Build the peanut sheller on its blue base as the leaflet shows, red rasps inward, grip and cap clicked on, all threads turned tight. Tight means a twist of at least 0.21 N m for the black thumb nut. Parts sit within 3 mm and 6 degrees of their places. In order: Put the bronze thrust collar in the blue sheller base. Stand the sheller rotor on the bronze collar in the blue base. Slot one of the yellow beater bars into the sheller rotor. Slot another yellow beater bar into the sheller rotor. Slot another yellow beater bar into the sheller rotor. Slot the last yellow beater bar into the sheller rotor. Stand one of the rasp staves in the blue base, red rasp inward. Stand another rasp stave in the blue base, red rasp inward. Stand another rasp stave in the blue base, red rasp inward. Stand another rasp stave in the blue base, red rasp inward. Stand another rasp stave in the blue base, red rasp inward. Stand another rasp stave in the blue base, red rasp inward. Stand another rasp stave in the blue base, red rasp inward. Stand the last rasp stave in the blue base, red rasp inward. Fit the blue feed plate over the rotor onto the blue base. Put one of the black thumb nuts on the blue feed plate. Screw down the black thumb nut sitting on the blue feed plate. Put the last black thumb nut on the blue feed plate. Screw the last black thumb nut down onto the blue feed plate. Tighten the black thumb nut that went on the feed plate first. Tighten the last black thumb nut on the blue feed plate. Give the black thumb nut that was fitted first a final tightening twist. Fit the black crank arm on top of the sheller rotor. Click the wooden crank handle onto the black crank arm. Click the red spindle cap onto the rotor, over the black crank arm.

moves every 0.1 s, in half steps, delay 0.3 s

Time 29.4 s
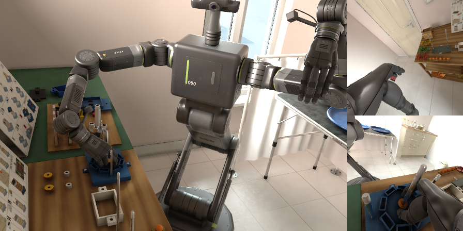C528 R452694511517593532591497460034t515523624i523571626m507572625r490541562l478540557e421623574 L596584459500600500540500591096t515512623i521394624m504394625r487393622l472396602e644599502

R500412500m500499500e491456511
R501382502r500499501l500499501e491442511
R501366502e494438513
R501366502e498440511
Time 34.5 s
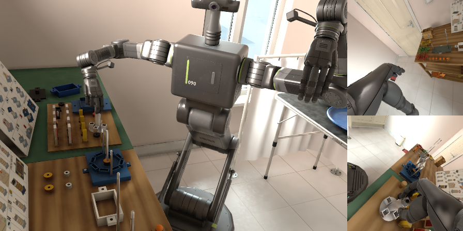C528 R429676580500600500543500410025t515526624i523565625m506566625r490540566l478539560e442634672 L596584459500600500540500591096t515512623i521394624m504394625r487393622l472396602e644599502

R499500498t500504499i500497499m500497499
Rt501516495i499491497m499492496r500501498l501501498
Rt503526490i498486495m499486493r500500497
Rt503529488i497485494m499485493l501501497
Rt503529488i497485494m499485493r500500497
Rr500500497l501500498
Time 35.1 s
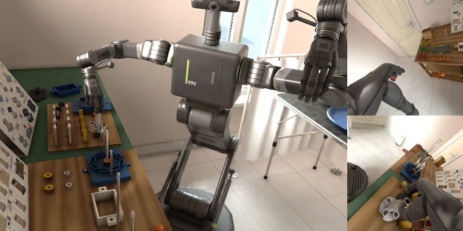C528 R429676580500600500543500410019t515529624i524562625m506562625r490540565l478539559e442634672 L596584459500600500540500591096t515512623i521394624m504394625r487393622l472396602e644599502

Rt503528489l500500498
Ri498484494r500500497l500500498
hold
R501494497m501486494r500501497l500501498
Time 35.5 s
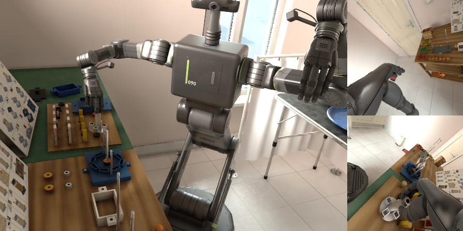C528 R429676580500600500543500410016t515531624i523561625m505561625r490540562l479540556e442634672 L596584459500600500540500591096t515512623i521394624m504394625r487393622l472396602e644599502

R502464493
R505430484500498500500
R514404459500492500500r500501498l500501498e453480461
R522394435500488500500e431470435
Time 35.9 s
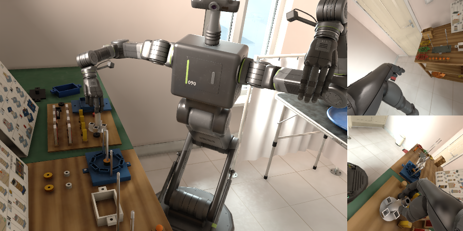C528 R429676580500600500543500410015t515531624i525560625m505561625r490540559l479540554e442634672 L596584459500600500540500591096t515512623i521394624m504394625r487393622l472396602e644599502

R528398414500484500500
R530408401500482500500
R536420393502480499500m499485493r500502499
R537424390500478500500
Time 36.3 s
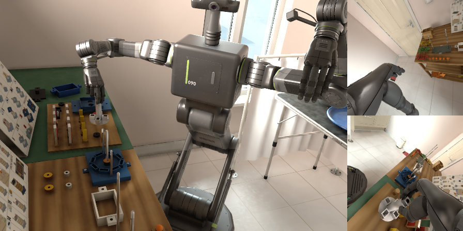C528 R432659573500600500547500412015t515531624i525560625m507561625r490542557l478541552e433631665 L596584460500600500540500591096t515512623i521394624m504394625r487393622l472396602e644599502

R540430387500478500500
R539438385500478500500
R540444381498478501500
R540454381498478501500
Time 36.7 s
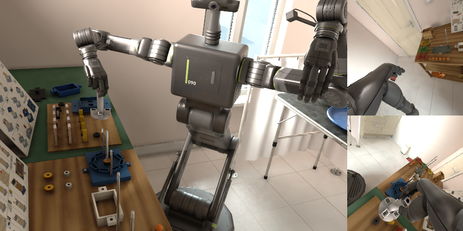C528 R438642552500600500559500419015t514531624i525560625m507561625r490543556l478542551e418615643 L595584459500600500540500591096t515512623i521394624m504394625r487393622l472396602e644599502

R540468387498478501500e506446373
R537482399499480498500t505528489e513460388
R525504430500486500500e512478424
R512520462498492501500
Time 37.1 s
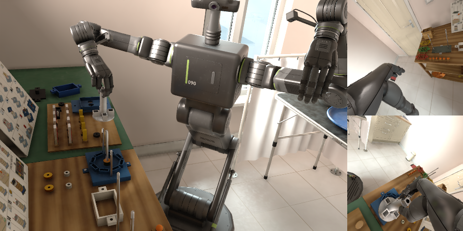C528 R446631528500600501571501429015t514531624i525560625m507561625r490543556l478542551e413601616 L595584459500600500540500591096t515512623i521394624m504394625r487393622l472396602e644599502

R504520488
R500512500
R499504504
R499502503
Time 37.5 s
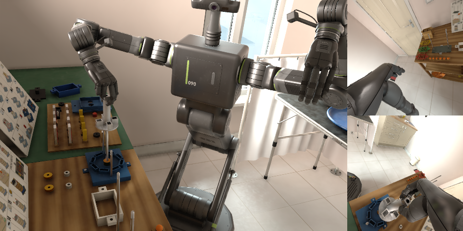C528 R452631512500600501578501437015t515531624i525560625m507561625r490543556l478542551e415596599 L596585458500600500540500592096t515512623i521394624m504394625r487393622l472396602e644599502

hold
hold
Rt505528489i495484494
hold
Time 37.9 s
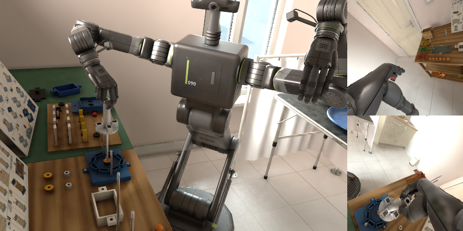C528 R452633512500600500578500438015t515531624i525560625m507561625r490543556l478542551e415596599 L595584459500600500540500591096t515512623i521394624m504394625r487393622l472396602e644599502

hold
hold
hold
R502496506
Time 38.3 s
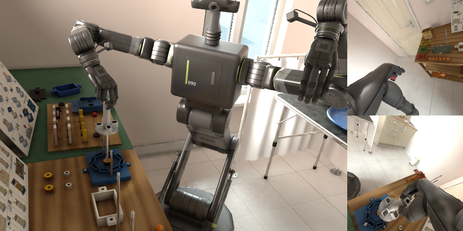C528 R452634511500600500578500437016t516530624i524561625m506561625r490543556l478542551e415597599 L595584459500600500540500591096t515512623i521394624m504394625r487393622l472396602e644599502

hold
hold
hold
R497498505499496498500
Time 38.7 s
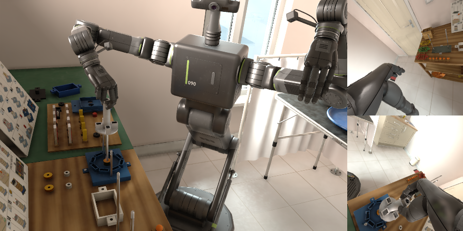C528 R452634512500600500578500437016t517530624i523561626m506561625r490543556l478542551e415597599 L595584459500600500540500591096t515512623i521394624m504394625r487393622l472396602e644599502

R497500505497494497500
R497502503497494497500t502529488m499487493
R498502501
R500502500
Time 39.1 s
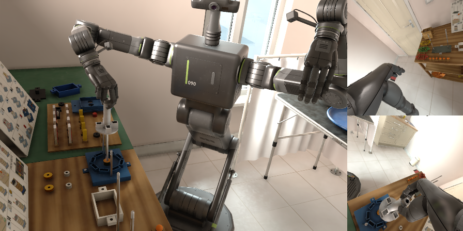C528 R452634512500600500579500438016t517530624i523561626m506560625r490543556l478542551e415597599 L595584459500600500540500591096t515512623i521394624m504394625r487393622l472396602e644599502

R502502499
R502502499
R501502502t501528489
R499506503
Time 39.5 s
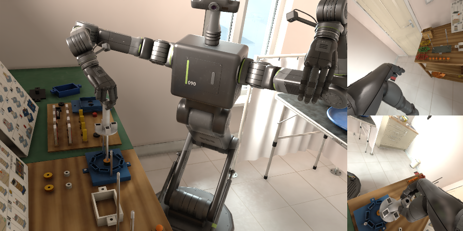C528 R451635512502600499580498440016t517530624i523561626m505560625r490543556l478542551e415598599 L595584459500600500540500591096t515512623i521394624m504394625r487393622l472396602e644599502

R499512504
R499512504
hold
hold
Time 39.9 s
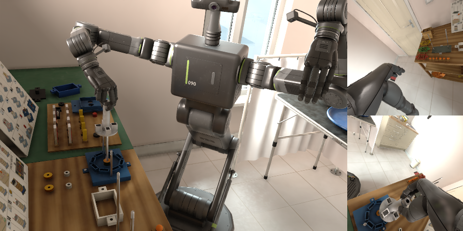C528 R451635512502600498580498440016t516530624i523561625m505561625r490543556l478542551e414598599 L596584459500600500540500591096t515512623i521394624m504394625r487393622l472396602e644599502

R499494503
R499480503
R498478501
R501484502
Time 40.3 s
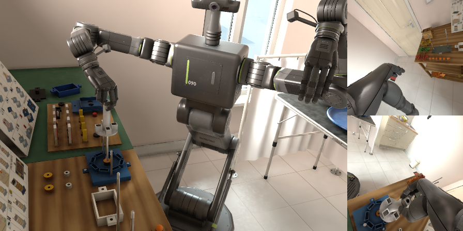C528 R452635512502600498580498440016t516531624i523561625m505561625r490543556l478542551e414599599 L596584459500600500540500591096t515512623i521394624m504394625r487393622l472396602e644599502

hold
hold
hold
R499502504503506497500
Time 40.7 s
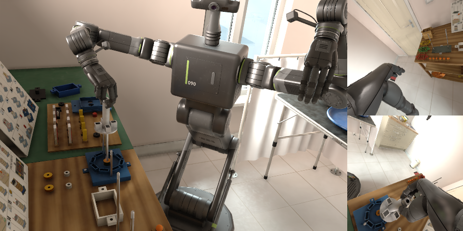C528 R451633512502600499580498440016t515531624i523561625m505561625r490543556l478542551e415598599 L595584459500600500540500591096t515512623i521394624m504394625r487393622l472396602e644599502

R499506504505512496500
R499508504
R499504503
R500502500
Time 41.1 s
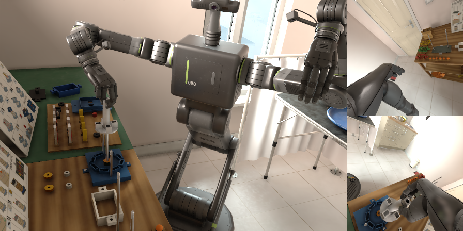C528 R451633512503600500579498438016t515531624i523561625m505561625r490543556l478542551e415598599 L595584459500600500540500591096t515512623i521394624m504394625r487393622l472396602e644599502

R500502500
R502502499
R500504500
R501506502
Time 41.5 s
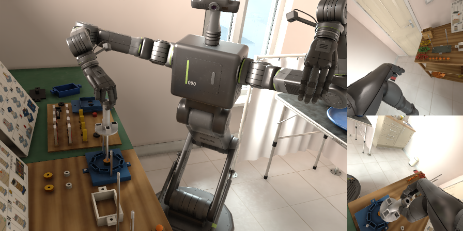C528 R451635512503600501577498436016t515531624i523561625m505561625r490543556l478542551e414598600 L595584459500600500540500591096t515512623i521394624m504394625r487393622l472396602e644599502

R499510504t501528489m500487494e499500504
Re501496502
hold
hold
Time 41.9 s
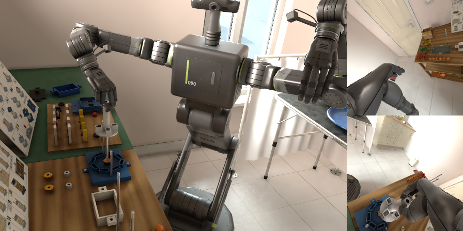C528 R451636512503600501577498436016t515531624i523561625m505561625r490543556l478542551e414599599 L595584459500600500540500591096t515512623i521394624m504394625r487393622l472396602e644599502

R501524502
R501552502
R501570502t505528489m501485494
R499572503
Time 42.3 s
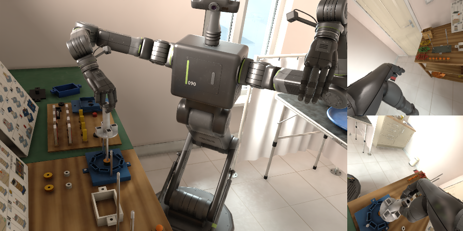C528 R451638512503600501577498436015t512531623i523560625m505561625r490543556l478542551e414599600 L596584459500600500540500591096t515512623i521394624m504394625r487393622l472396602e644599502

R499574503e496522501
R499574503e497518499
R501570502t507528489i497483493m498485493
R499564503
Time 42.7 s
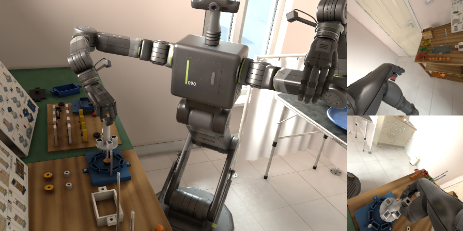C528 R451652512503600501577498436016t512531623i524560625m507562626r490543556l478542551e413604600 L595584459500600500540500591096t515512623i521394624m504394625r487393622l472396602e644599502

R499546503
R499528503
R501510502
hold
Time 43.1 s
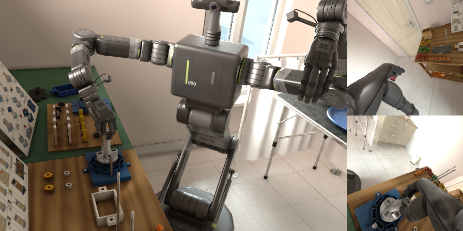C528 R451666512503600501577498436015t513531624i524560625m506561625r490543556l478542551e413608600 L596584459500600500540500591096t515512623i521394624m504394625r487393622l472396602e644599502

hold
R501500502t504522492i497487495m500489495
Rt501508498i499496499m500496499
Rt500499500i500501500m500501500
Rt500499500i500501500
Rt500499500i500502500m500502500
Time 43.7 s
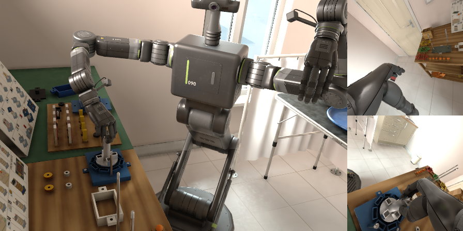C528 R451669512503600501577498436016t514530624i523560625m505561625r490543556l478542551e413609599 L595584459500600500540500591096t515512623i521394624m504394625r487393622l472396602e644599502

Rt500498500i500502500m500503500
Rt501495500i500507500m500506500r500499501l500499501
Rt501492500i500510500m501509500r500499502l500500503
Rt501495500i500507500m501506500r500498506l500499503
Rt501498500r500499504l501498506
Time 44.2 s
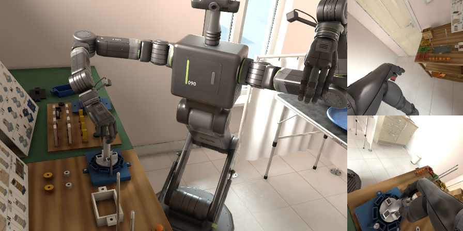C528 R451669512503600501577498436021t513527624i524563626m505564625r490543556l478542551e413610599 L596584459500600500540500591096t515512623i521394624m504394625r487393622l472396602e644599502

Rr500498507
Rl500500503
Rr500499504l500500502
hold
